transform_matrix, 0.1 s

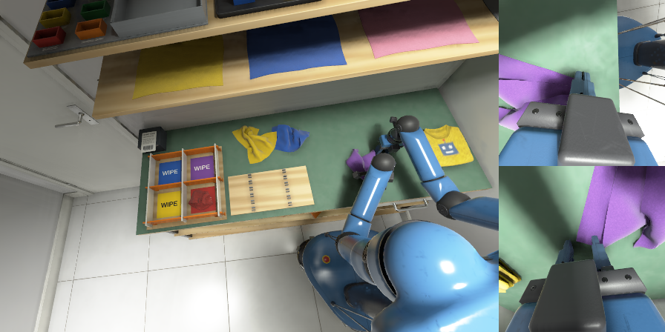R 526 -116 16, 0 0 -100, 6 100 0, 37. L 369 -47 20, -10 -27 -96, -94 35 0, 3. Base. Camera 112 444 1044, 39 6 -92, -11 -99 -11
right matrix: -0.998 0.058 -0.003 0.526 0.058 0.998 0.003 -0.116 0.004 0.003 -1.000 0.016; gripper: 0.037
left matrix: -0.333 -0.938 -0.100 0.369 -0.897 0.348 -0.272 -0.047 0.290 -0.001 -0.957 0.020; gripper: 0.003
base: 0.000 0.000 0.000

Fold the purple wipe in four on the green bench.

right matrix: -0.998 0.058 -0.003 0.526 0.058 0.998 0.003 -0.116 0.004 0.003 -1.000 0.014
left matrix: -0.333 -0.938 -0.102 0.369 -0.897 0.348 -0.272 -0.047 0.290 0.001 -0.957 0.020; gripper: 0.001
